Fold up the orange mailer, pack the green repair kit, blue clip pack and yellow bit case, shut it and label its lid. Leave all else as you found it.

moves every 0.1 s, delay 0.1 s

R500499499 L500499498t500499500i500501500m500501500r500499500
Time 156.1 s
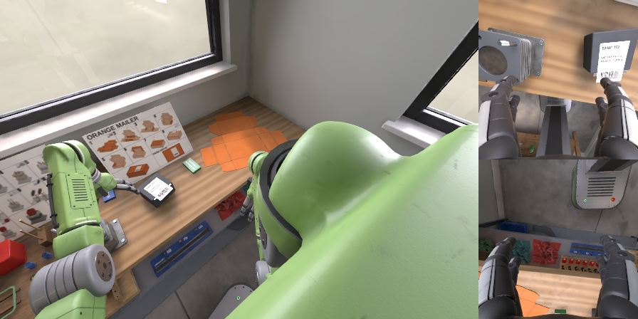C550 R520673338500600500437500422126t518426647i518574647m482574647r482426647e525635265 L388654328500600500563500578126t518574647i518426647m482426647r482574647e426602261 E450549

R512495511503496493500t500506500i500494500m500494500r500506500 L469489490498498512500t500494500i500506500m500506500r500494500
R531489530509491481500t500512500i500489500m500489500r500511500e500499516 L420473476495496532500t500488500i500512500m500512500r500488500
R541480545513487472500t500511500i500489500m500489500r500511500e499499522 L390451464492495545500t500489500i500511500m500511500r500488500
R543472551513485468500t500509499i500489499m500489499r500510499e498500523 L384433455488495550500t500491500i500511500m500511500r500489500
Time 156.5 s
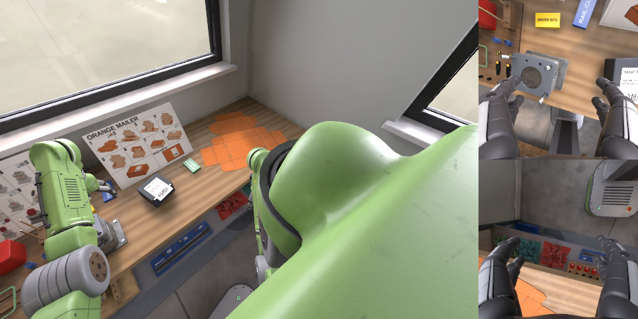C550 R529671347517598508445517418113t518435647i518565647m482565647r482435647e525635269 L366646321471596494557522579113t518565647i518435647m482435647r482565647e424601260 E450549

R541460554513484466500t500506500i500489500m500489500r500511500 L392412451484496552500t500494500i500511500m500511500r500489500
R536450555514485465500t500505500i500489500m500489500r500511500 L406395449481497552500t500495500i500511500m500511500r500489500
R529438556514485463500t500505500i500488500m500488500r500512500 L425379452478498552500t500495500i500511500m500511500r500489500
R522428555513484461500t500507500i500489500m500489500r500511500 L444373457474498551500t500493500i500511500m500511500r500489500
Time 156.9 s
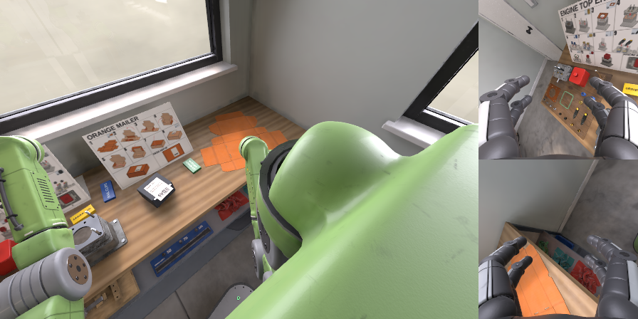C550 R546652372556576534482551416092t518444647i518552647m482552647r482448647e524635279 L321606300417548473518570569092t518556647i518449647m482449647r482551647e419598258 E450549

R512418552513484459500t500508500i500489500m500489500r500511500 L464372468470499548500t500492500i500511500m500511500r500489500
R500410550512485457500t500509500i500495500m500495500r500505500 L481376480467501544500t500491500i500504500m500504500r500495500
R486405545511485456500t500509500i500495500m500495500r500505500 L494392495466503538500t500491500i500505500m500505500r500495500
R473402540510485455500t500509500 L501409510466505533500t500491500
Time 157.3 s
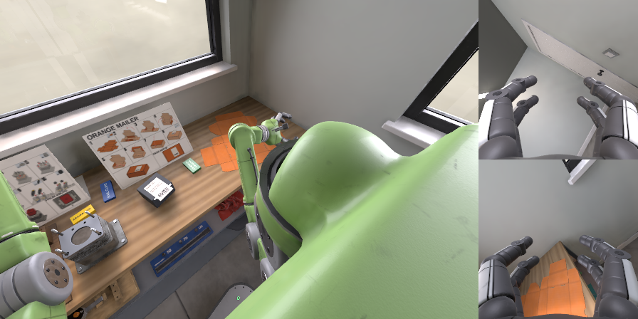C550 R550616396577527558534559427071t518454647i518541647m482541647r482459647e520634291 L307551288408475468465588533071t518546647i518459647m482459647r482541647e413595255 E450549

R459403534510486454500t500501500i500493499m500493499r500507499 L505430523466508526500t500499500i500507499m500507499r500493499
R445405529509487453500t500514498i500475495m500475495r500526495 L507449533466510520500t500486497i500526494m500526494r500475494
R432414524508487453500t500503500i500497500m500497500r500503500 L507470542467512514500t500497500i500503500m500503500r500497500
R422424521506486454500i500507501m500507501r500493501 L507487549468513510500i500493501m500493501r500507501
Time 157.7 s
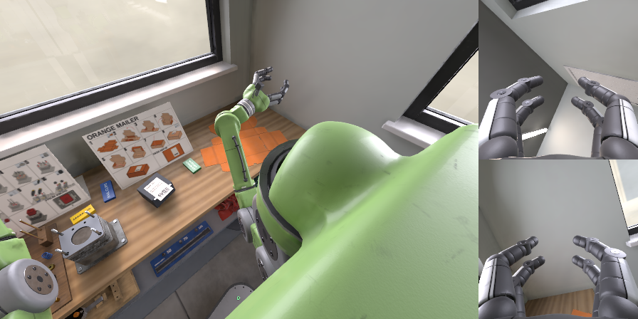C550 R530574410563471572577529444045t518465646i518526645m482526645r482474645e515631301 L309523301421438500438579497044t518535646i518474644m482474644r482525644e409593252 E450549

R413439518505486455500 L510504553468515506500
R405451514504485456500 L513519557467517503500t500502500
R401466509503484456500 L517535558467518501500
R400479504503484457500 L521547558467518499500
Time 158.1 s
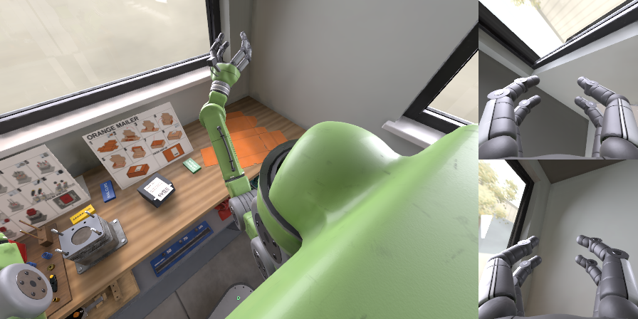C550 R485547418511437577588470463059t518462647i518538647m482538647r482462647e508625310 L314530330432447550430566475059t518538647i518462646m482462646r482537646e409592249 E450549

R400494499502484458500 L527559555466518497500
R402506495502483458500 L533568551466518496500
R407519489502483458500 L538577544466518495500
R413531485502483458500 L541583538465518495500
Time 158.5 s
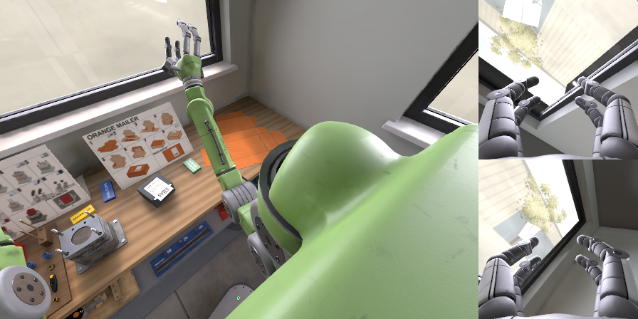C550 R447548417464441572567430476059t518462647i518538647m482538647r482462647e504621312 L325555351444478580426557464060t518538647i518462646m482462646r482537646e413588248 E450549

R422543481503483459500 L543588528465516495500
R430552477503483459500 L545590518465515495500e507506506
R441562475503483459500 L544590507465514496500e507509507
R453569473503484459500 L543587498465513497500e507511509
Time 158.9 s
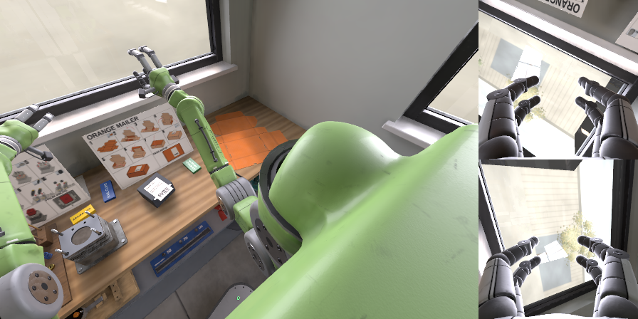C550 R413568408422473557521404482059t518462647i518538647m482538647r482462647e500619314 L343594363464525590420542456060t518538647i518462646m482462646r482537646e417588249 E450549

R466574472504484459500e496497503 L541582489466512497500e507507507
R478578473504485458500 L539578481467511498500e507508507
R492580476504486458500e495495503 L536570474468510499500e507506507
R504581478503487458500 L532564470470509499500
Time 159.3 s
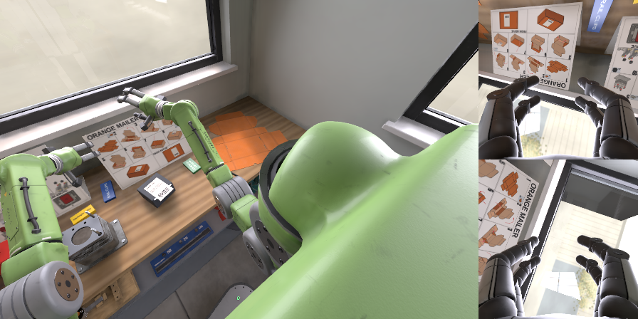C550 R400607396411527536462412473059t518462647i518538647m482538647r482462647e498618314 L362633356480570569413520454060t518538647i518462646m482462646r482537646e422595251 E450549

R516577480503487459500 L522544475478506499500
R526573482502488460500 L511520487489503500500
R535565484502488461500
R541557484501489462500
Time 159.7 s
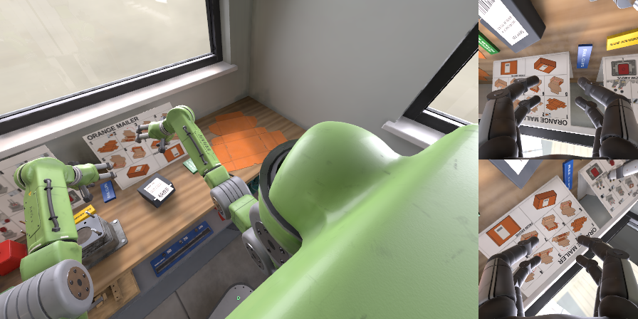C550 R409637389431567526429442461059t518462647i518538647m482538647r482462647e497617313 L368645350483582555411511456060t518538647i518462646m482462646r482537646e424596252 E450549

R545549485500489464500
R547541487499490466500
R537526491499493475500
R517510495500497488500 L501499498
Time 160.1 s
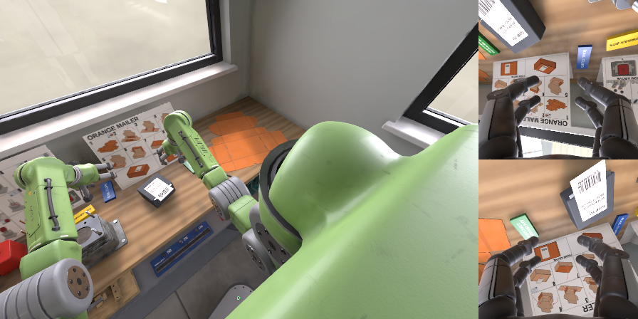C550 R429657384468593519417482448059t518462647i518538647m482538647r482462647e496616313 L368645350483582555411511456060t518538647i518462646m482462646r482537646e424596252 E450549

R504501498500499496500
hold
hold
hold
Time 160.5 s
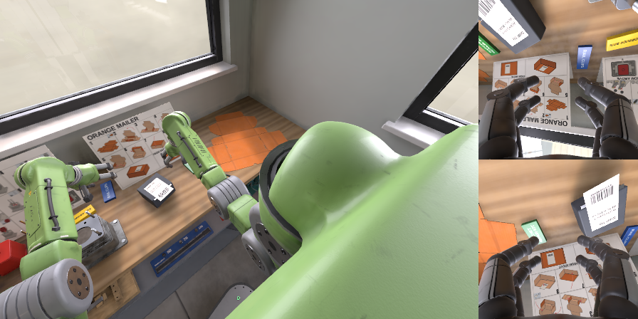C550 R431659384473595518417487446059t518462647i518538647m482538647r482462647e495616313 L368645350483582555411511456060t518538647i518462646m482462646r482537646e424596252 E450549

R500499498
R500498497 L501498497
R500498497
hold
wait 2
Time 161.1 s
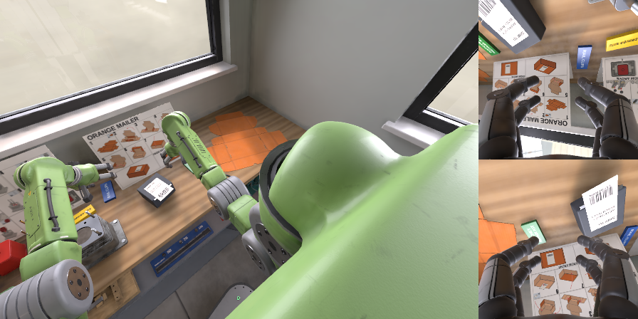C550 R431659383473595518417487446059t518462647i518538647m482538647r482462647e495616312 L368645350483582555411511456060t518538647i518462646m482462646r482537646e424596252 E450549

B500498500
L501499498 B500493499
B501487497
B501480496
B501473495
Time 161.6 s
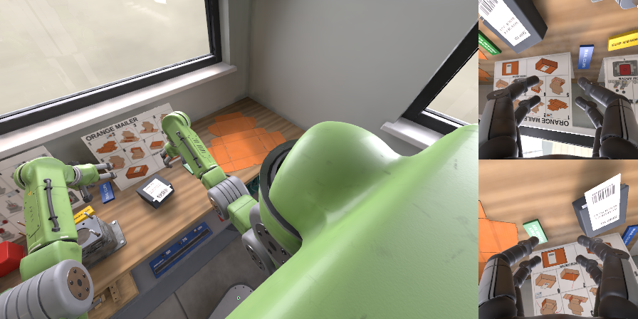C550 R432658384474595518417487446059t518462647i518538647m482538647r482462647e496616314 L368645350484582555411512456060t518538647i518462646m482462646r482537646e425596253 E450549

B501467493
B501461492
B501456491
B501451491
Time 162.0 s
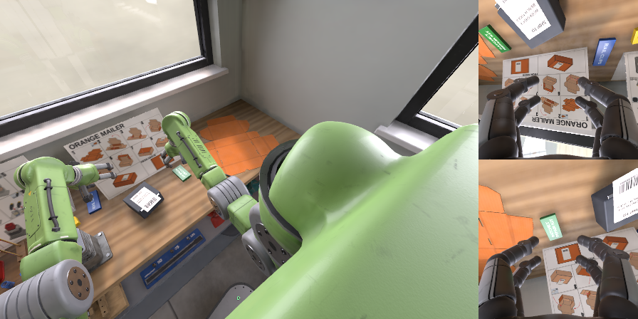C550 R431659384474595518417487446059t518462647i518538647m482538647r482462647e496616313 L368645350484582555411511456060t518538647i518462646m482462646r482537646e424596253 E450549

B501448490
B502444489
B502442488
B502439488
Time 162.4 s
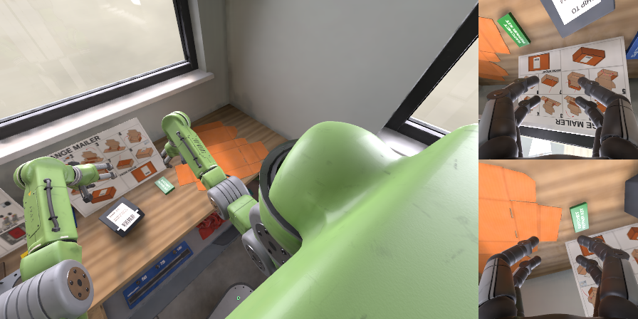C550 R431658383474595518417487446059t518462647i518538647m482538647r482462647e495616313 L368645350483582555411511456060t518538647i518462646m482462646r482537646e424596252 E450549

B501438488
B501437487
B502438487
B502439488
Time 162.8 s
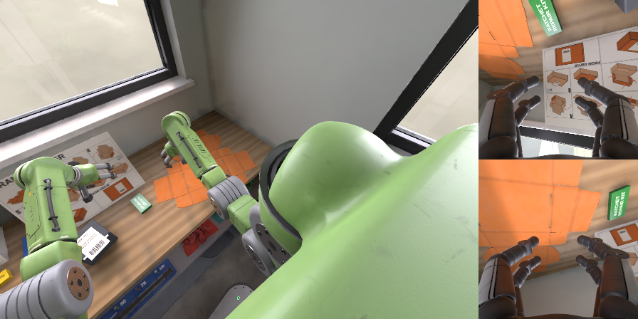C550 R431659383474595518417487446059t518462647i518538647m482538647r482462647e495616312 L368645349483582555411511456060t518538647i518462646m482462646r482537646e424596252 E450549

B502440488
B501442489
B501446489
B501450490
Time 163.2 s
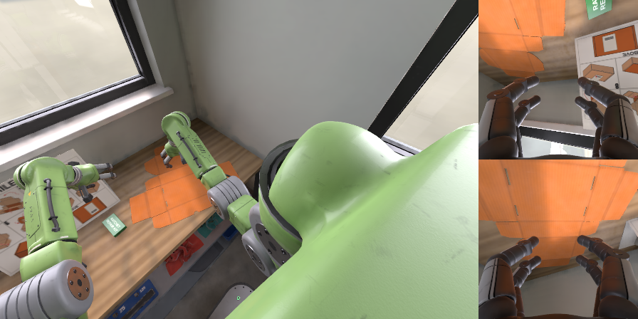C550 R431659383473595518417487446059t518462647i518538647m482538647r482462647e495616312 L368645349483582554411511456060t518538647i518462646m482462646r482537646e424596251 E450549

B502455491
B502460492
B501465493
B501471494
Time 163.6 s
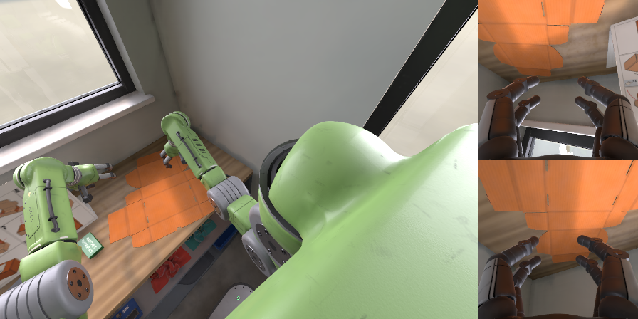C550 R431659383473595518417487446059t518462647i518538647m482538647r482462647e494616312 L368645349483582554411511456060t518538647i518462646m482462646r482537646e423596251 E450549

B501478495
B500484497
B500491499
hold
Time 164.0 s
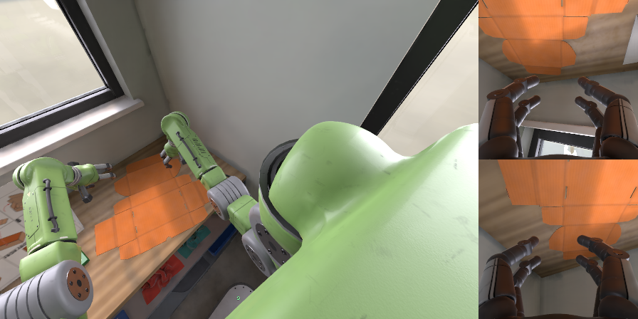C550 R431659383473595518417487446059t518462647i518538647m482538647r482462647e494616311 L368645349483582554411511456060t518538647i518462646m482462646r482537646e423596251 E450549

hold
hold
hold
hold
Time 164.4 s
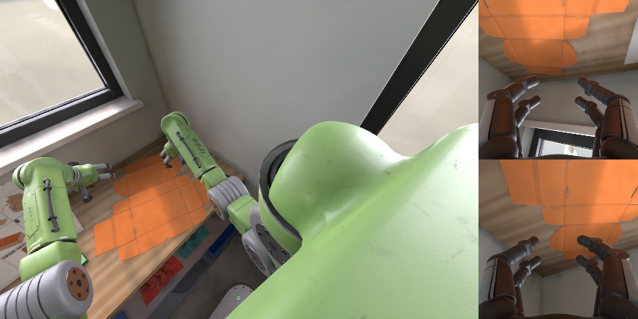C550 R431658383474595518417487446059t518462647i518538647m482538647r482462647e495616313 L368645349483582555411511456060t518538647i518462646m482462646r482537646e424596252 E450549

hold
hold
hold
hold
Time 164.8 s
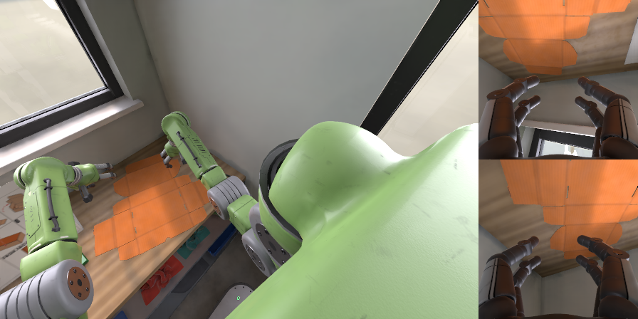C550 R431659383473595518417487446059t518462647i518538647m482538647r482462647e495616312 L368645349483582555411511456060t518538647i518462646m482462646r482537646e424596252 E450549

hold
R500502498e499503502 L500502498e498502502
R501509499e499509502 L501509498e499509502
R501517499e499516501 L501517499e499516501
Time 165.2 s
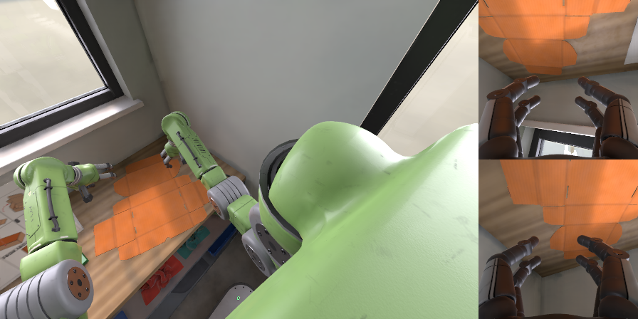C550 R431659383473595518417487446059t518462647i518538647m482538647r482462647e495616313 L368645350483582555411511456060t518538647i518462646m482462646r482537646e424597252 E450549

R501523499e499521501 L501523499e499521502
R500526499e499523501 L500526499e499523501
R500524498e499523501 L500524498e499523501
R500522498e499523501 L500522498e499522501
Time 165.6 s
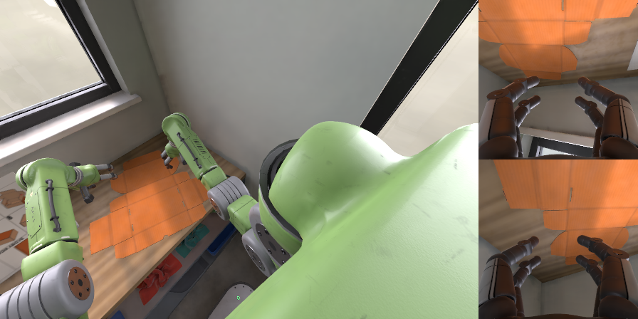C550 R431660383474595518417487446059t518462647i518538647m482538647r482462647e495616312 L368647350483582555411511456060t518538647i518462646m482462646r482537646e424596252 E450549

R500520498e499522501 L501521498e499522501
R500520499e498522502 L501522498e499521501
R500518499e498521502 L501518498e499520501
R501512499e498516502 L501512498e499516501
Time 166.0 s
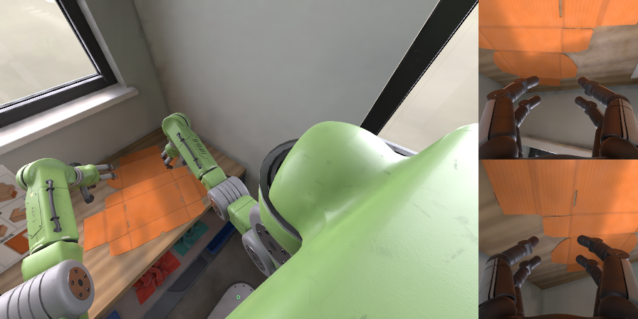C550 R431660383473595518417487446059t518462647i518538647m482538647r482462647e495617313 L368647350483582555411511456060t518538647i518462646m482462646r482537646e424597252 E450549

hold
hold
hold
hold
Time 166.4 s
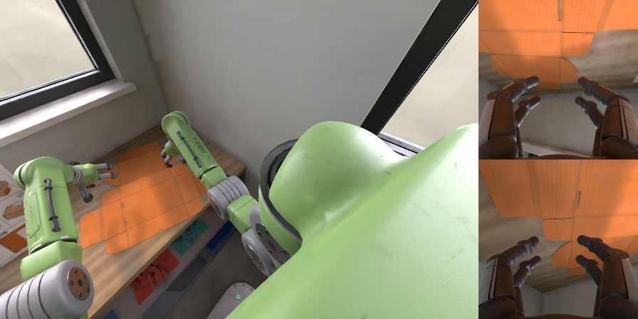C550 R431659383473595518417487446059t518462647i518538647m482538647r482462647e495616312 L368645349483582555411511456060t518538647i518462646m482462646r482537646e424596252 E450549

R500500498
E504500
L500499499 E522501
E553503
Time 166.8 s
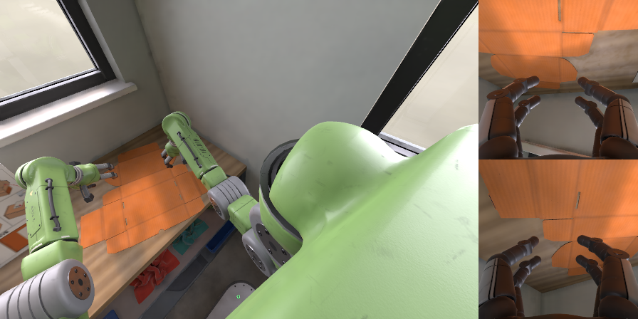C550 R433659384474595518416487447059t518462647i518538647m482538647r482462647e496616313 L369646351484582555410511457060t518538647i518462646m482462646r482537646e424596253 E450549

E588505
E616506
E631507
E629507
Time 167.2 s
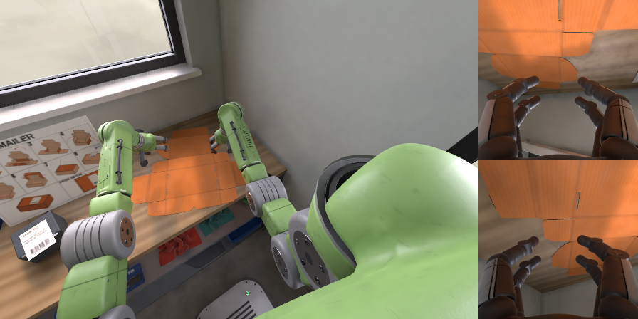C551 R506658399484595528402487488059t518462647i518538647m482538647r482462647e532615308 L434645397509582556401511500060t518538647i518462646m482462646r482537646e442595285 E476551

E611506
E579504
hold
hold
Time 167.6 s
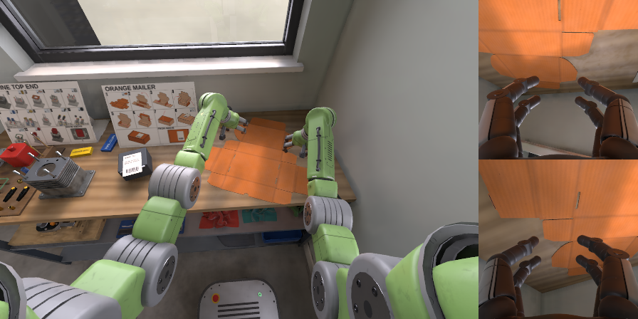C553 R568658386495595532404487526059t518462647i518538647m482538647r482462647e559615292 L501645410529582549408511537060t518538647i518462646m482462646r482537646e466595304 E498552

hold
hold
hold
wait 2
R503520503 L489522501
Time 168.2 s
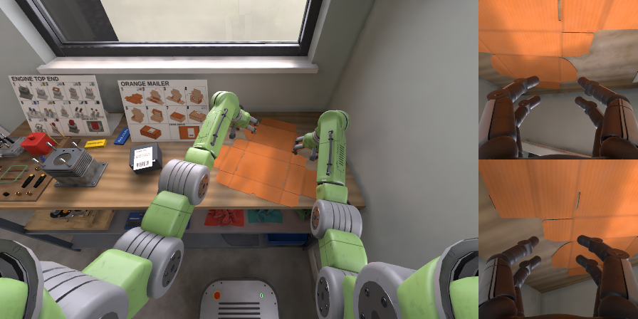C553 R575658384497595532405487529059t518462647i518538647m482538647r482462647e561615289 L508645410531582548409511540060t518538647i518462646m482462646r482537646e469595305 E500552

R506540506 L479545504
R504540505500501500500 L475556506
R500528501 L478551506500501499500
R493514495500500500500 L484540501
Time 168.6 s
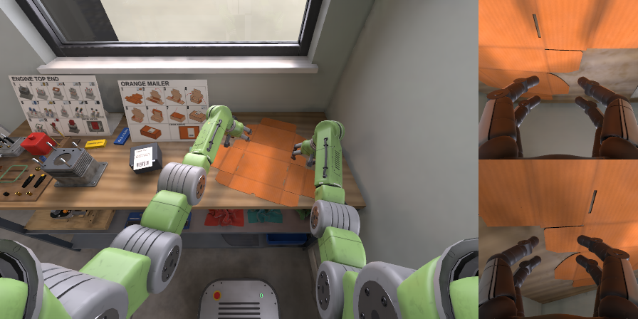C553 R576672386497595531406487530059t518462647i518538647m482538647r482462647e562618290 L500663413531582547409512540060t518538647i518462646m482462646r482537646e466600307 E500552

R487504487499498500500 L492527496
R482503477498492501500 L499514489500500501500
R480503470498486501500 L501504483499499501500
R478502466499482501500 L499503475496497501500
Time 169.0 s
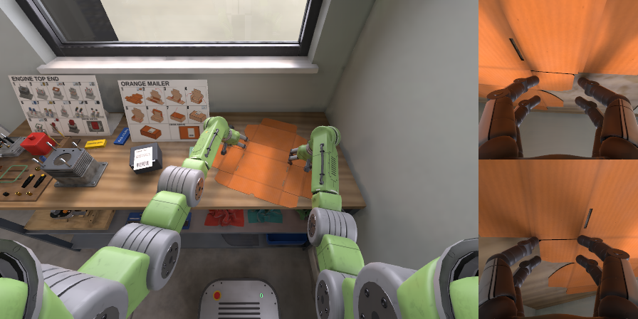C553 R571673380494595529403487523059t518462647i518538647m482538647r482462647e560621287 L498672411532582547410511541060t518538646i518462646m482462646r482537646e465604308 E500552

R476502465499481501500t501499500 L495503471494495501500
R473502469499484501500 L491503468493493501500
R470503476499489501500 L490503466493493501500
R466503484499493502500t500503500 L491504465492493500500t501498500
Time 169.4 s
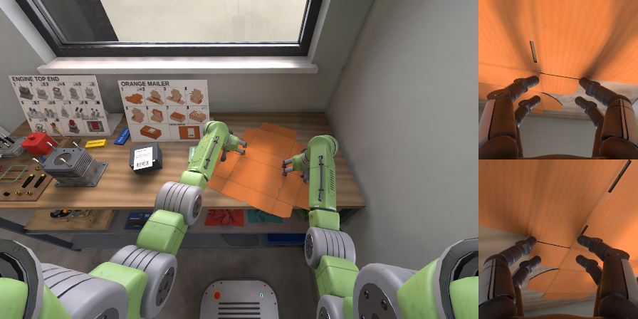C553 R561673367488596527401488499065t519457647i518538647m482538647r482462647e557625276 L495672400526586544406512533063t518542647i518462646m482462646r482537646e464609298 E500552

R462503489t500508500 L492504466492492500500t501494500
R461503493t500516500 L492504466492492500500t502488500
R462503495t500522500 L493504465492492500500t502482500
R472505495t500515500 L492504465492492500500t501485499
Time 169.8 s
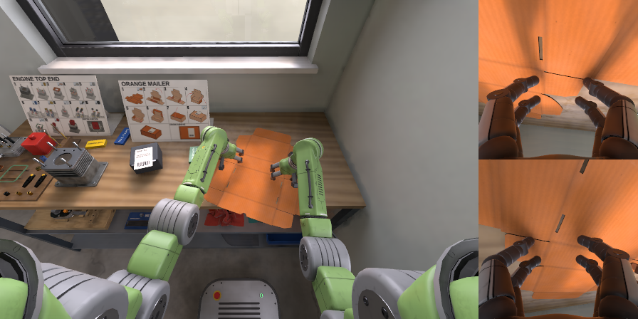C553 R547673363488596526401489495063t518458646i518538647m482538647r482462647e553626271 L491672386520590538403513521066t518544647i518462646m482462646r482537646e463612288 E500552

R480504495 L492505465492492500500t501488499
R489503497 L491504466492492500500t501490499
R493504498t501510499 L491504467492493499500t501489499
L487504471493494499500
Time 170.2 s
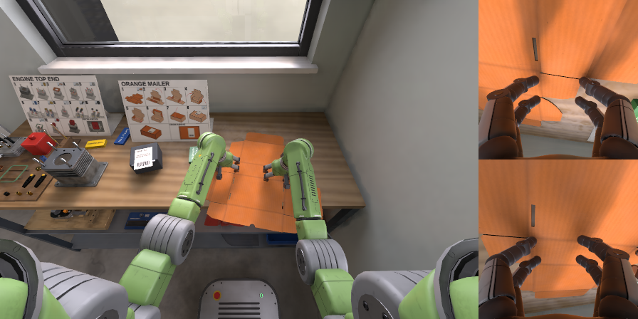C553 R541673362488596525401489495063t518459647i518538647m482538647r482462647e551626270 L486673371515594531401513508061t519539647i518462646m482462646r482537646e460613276 E500552

Rt501512499 L481504476494495499500
Rt501512499 L474504482496496499500
L468503488
Rt500505499 L464502491t500503500
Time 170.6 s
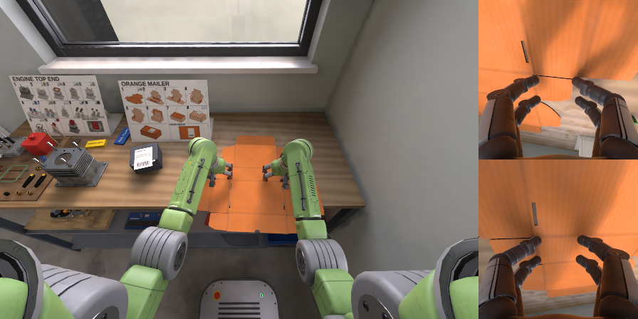C553 R540673362487596525401488495053t519468646i518538647m482538647r482462647e551626270 L478674363514595527401513502049t519527645i518462646m482462646r482537646e458613271 E500552

Rt500501500 L465501493499500500500t500506501
Rt500499500 L472501494t500508501
Rt500497500 L480501496t500509501
Rt500496501 L489502497t499509501
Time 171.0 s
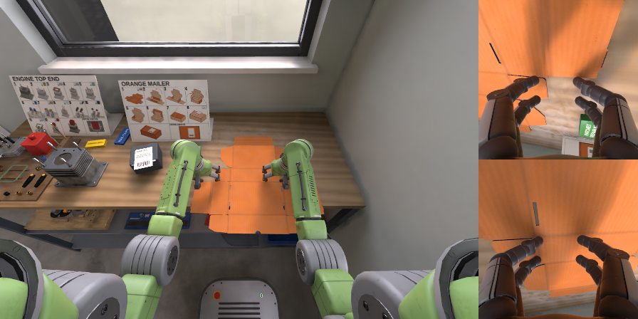C553 R540674362486596525401487495052t519469646i518538647m482538647r482462647e551626270 L465674361514596526401514502053t519531645i518462646m482462646r482537646e454614268 E500552

Rt500495501 Lt499509501
Rt500494501 L499502498t500509502
Rt500493501 Lt500509502
R503501498t500492501 Lt500509501
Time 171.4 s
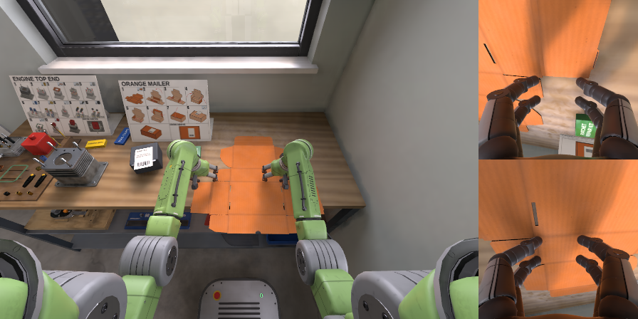C553 R540674362486596525401487495054t519468646i518538647m482538647r482462647e551626270 L464673361514596526401514502057t518536646i518462646m482462646r482537646e453614267 E500552

R516493495t500491502 Lt500508501
R531486491t500491501
R544488491t500497500
R552494493t500502500 Lt500507501
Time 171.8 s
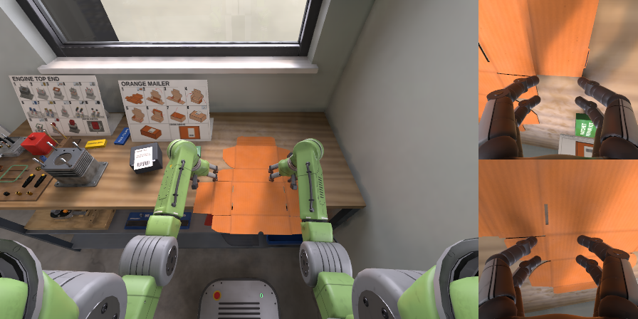C553 R552670359485596525401486495063t519459647i518538647m482538647r482462647e554625268 L463673361513596526401513502060t518538647i518462646m482462646r482537646e453614267 E500552

R555498494t500503500
R555499494500500499500
R552500494 Lt501506501
R545502495
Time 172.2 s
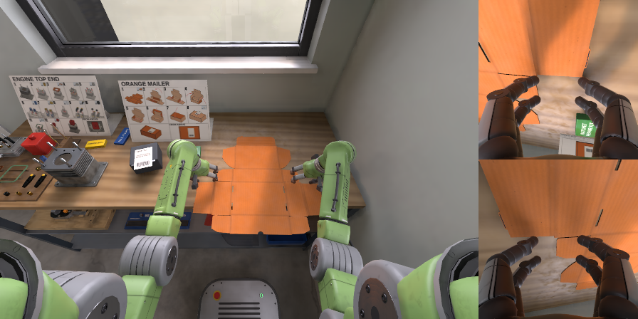C553 R575669357485595526401486494060t519462647i518538647m482538647r482462647e560624269 L463673361513596526401513502060t518539647i518462646m482462646r482537646e453614267 E500552

R527509496
R508514497
R495510498
R488503499 Lt500505500
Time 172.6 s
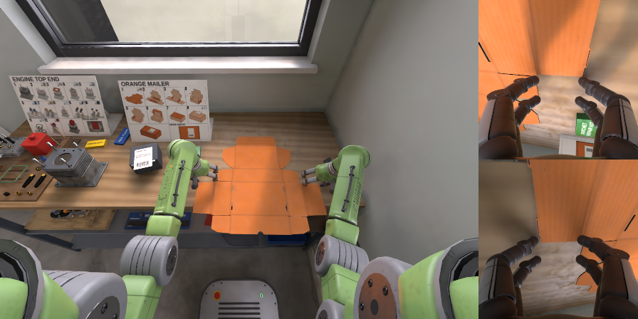C553 R582673356485596526401486495060t518462647i518538647m482538647r482462647e562625270 L463673361513596526401513502061t519539647i518462646m482462646r482537646e453614267 E500552

R482502500
R479502502t500502500
R477502503
R477502502t500503500
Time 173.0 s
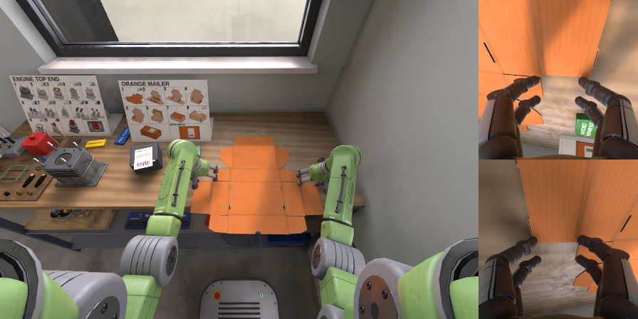C553 R576673357487596526401487495061t518460647i518538647m482538647r482462647e560626269 L463673361513596526401513502061t518539647i518462646m482462646r482537646e453614267 E500552

R477502502 Lt500504500
R479502502t500503500
R486502501 Lt500504501
hold
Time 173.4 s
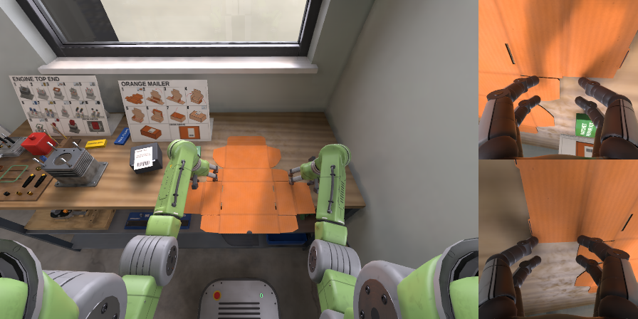C553 R568674358487596526401488495060t518462647i518538647m482538647r482462647e558626268 L463673361513596526401513502060t518538646i518462646m482462646r482537646e453614267 E500552

hold
hold
R496502500 L498503499
R494502502 L496503501 B498498500
R492502505t501503500 L493503504 B495495500
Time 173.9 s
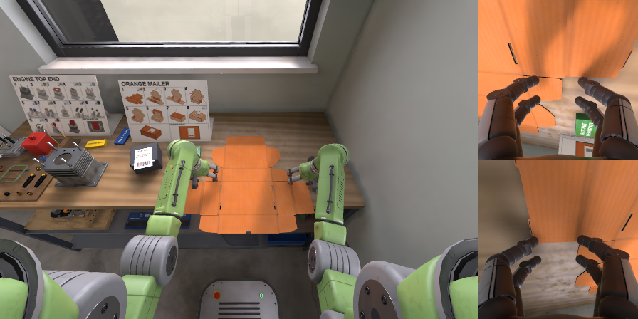C553 R567674358487596526401487495060t518462646i518538647m482538647r482462647e558626268 L463673361513596526401513502060t518538647i518462646m482462646r482537646e453614268 E500552

R491502506 L492503506 B493493499
R491502507 L491503507 B492492499
R489502509 L490503508 B491491499
R488502510t500500501 L489503509 B490490499
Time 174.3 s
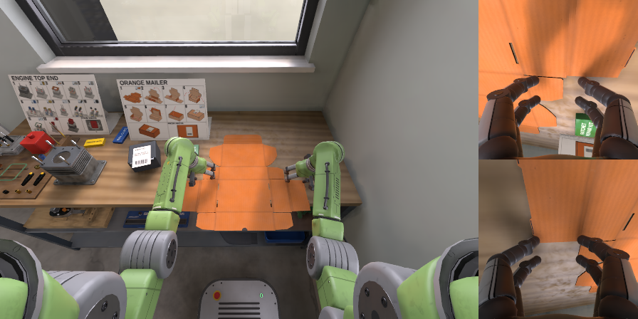C553 R564674361486596526401487495058t519464646i518538647m482538647r482462647e557626271 L460673364513596526401513502060t519538647i518462646m482462646r482537646e452613271 E500552

R488502510t500499500 L489503509 B490490499
R488502509 L490503509 B491491500
R490502508t500498500 L491504508t500503500 B492492500
R492501506t500498501 L493504506 B493494499
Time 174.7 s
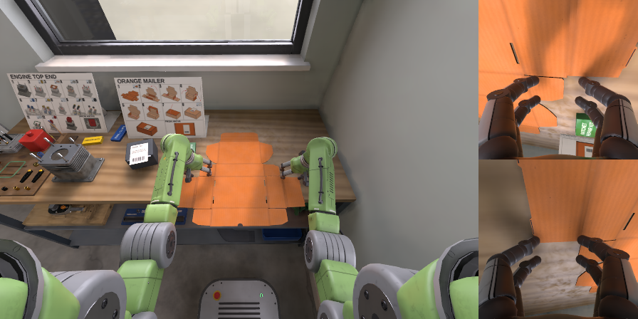C552 R559674366486596525401487495058t519464646i518538647m482538647r482462647e556625275 L456673368513596526401513502061t519539647i518462646m482462646r482537646e451613275 E500552

R494501504t500497501 L495503503 B496496499
L497503501t500502500
Rt500496501 Lt500501500
R498502500
